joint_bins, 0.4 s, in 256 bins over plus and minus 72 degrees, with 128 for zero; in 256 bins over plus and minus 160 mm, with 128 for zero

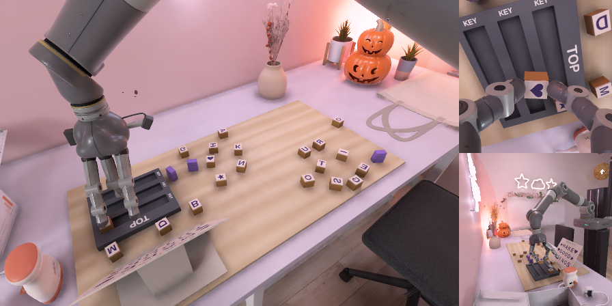R joints -3 60 23 67 -38 73 -151, 705 189 99, -10 4 -99, -91 41 10, 23, tips 0 -23 176, 30 107 170, 0 23 178, -30 108 169. Torso joints 764. Base. Camera 244 214 510, 61 -44 -66, -62 -78 -5

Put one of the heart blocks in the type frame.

118 143 129 103 119 144 100 13 128 128 128 128 128 128 128 128 128 128 128 128 128 128 128 128
